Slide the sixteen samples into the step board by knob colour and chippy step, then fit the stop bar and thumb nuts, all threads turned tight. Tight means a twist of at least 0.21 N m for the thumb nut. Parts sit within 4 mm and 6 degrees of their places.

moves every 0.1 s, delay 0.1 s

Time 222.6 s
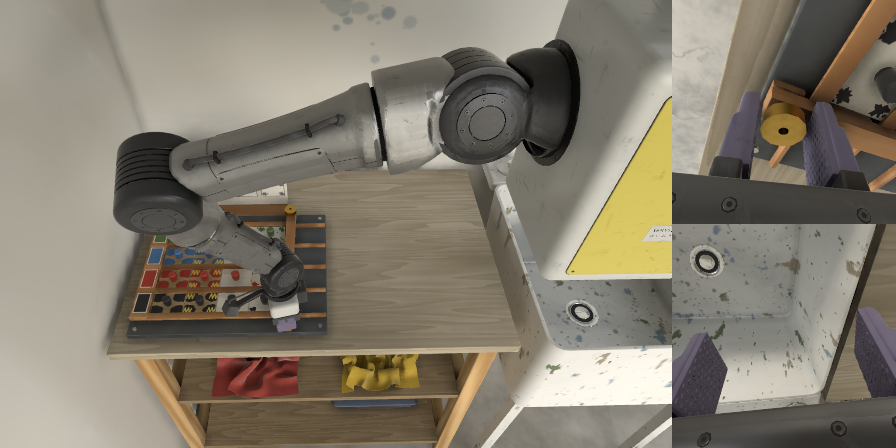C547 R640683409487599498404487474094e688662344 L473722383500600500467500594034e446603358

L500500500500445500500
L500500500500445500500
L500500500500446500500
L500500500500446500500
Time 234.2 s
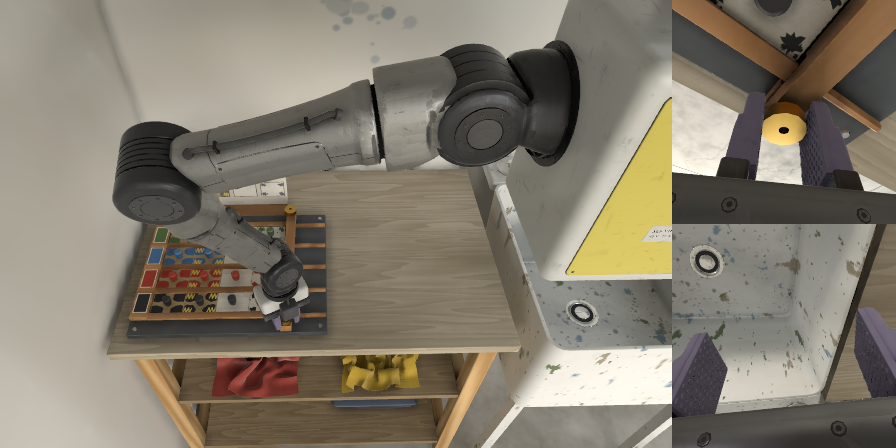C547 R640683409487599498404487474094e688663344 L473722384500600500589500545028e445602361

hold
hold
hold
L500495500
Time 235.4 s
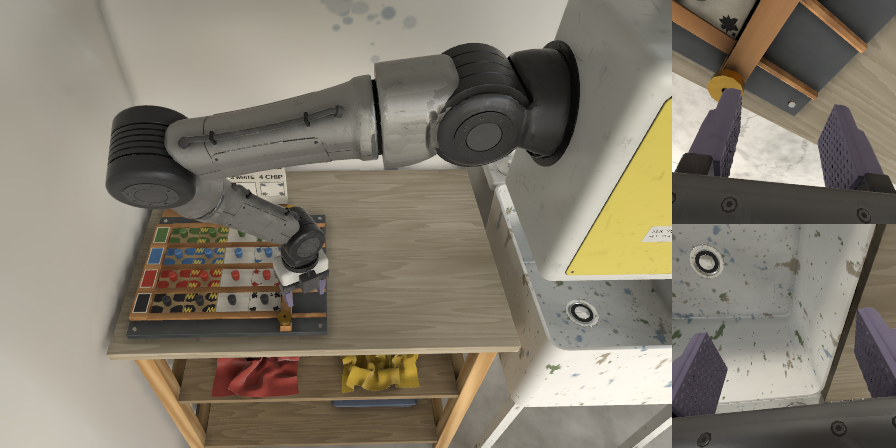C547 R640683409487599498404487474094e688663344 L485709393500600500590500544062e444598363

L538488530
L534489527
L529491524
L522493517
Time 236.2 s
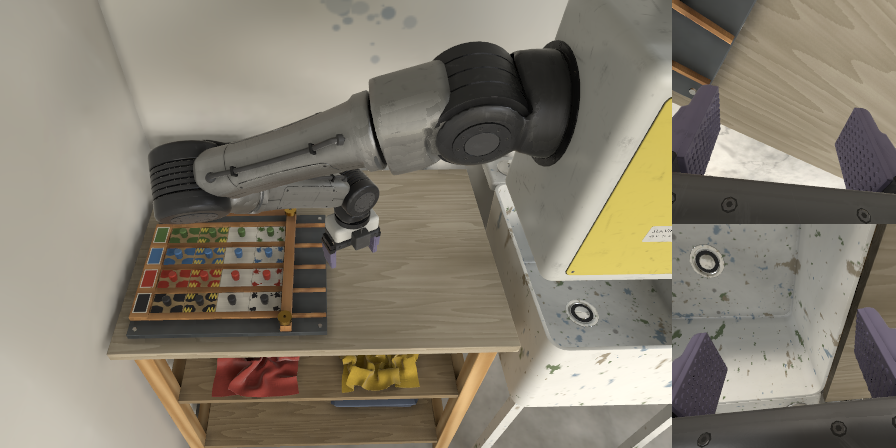C547 R640683409487599498404487474094e688663344 L507702411500600500590500544085e450614371

L500500500
hold
hold
hold
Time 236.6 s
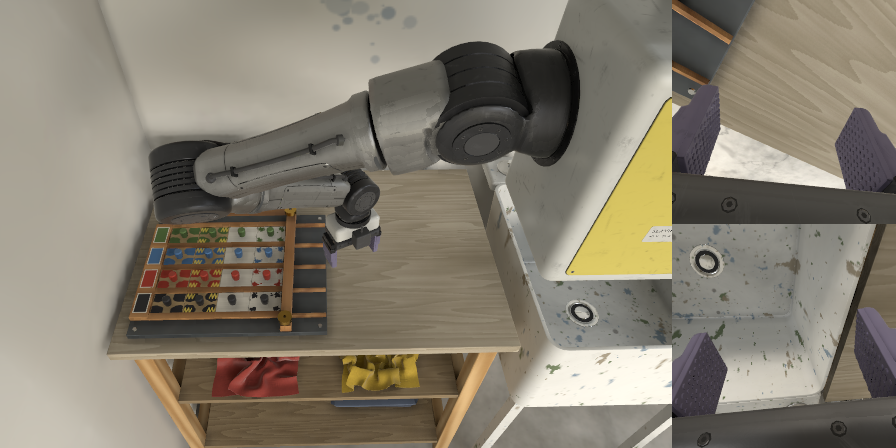C547 R640683409487599498404487474094e688663344 L508702411500600500590500544085e450614371

hold
hold
hold
hold
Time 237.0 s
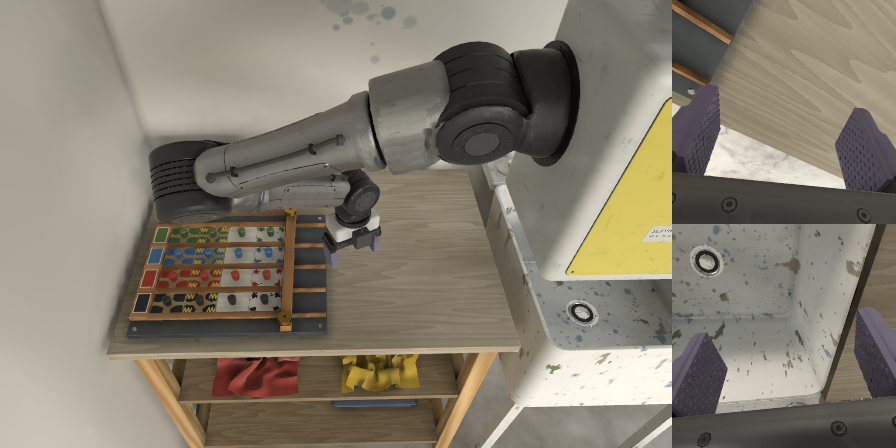C547 R640683409487599498404487474094e688663344 L508702411500600500590500544085e450614371

done
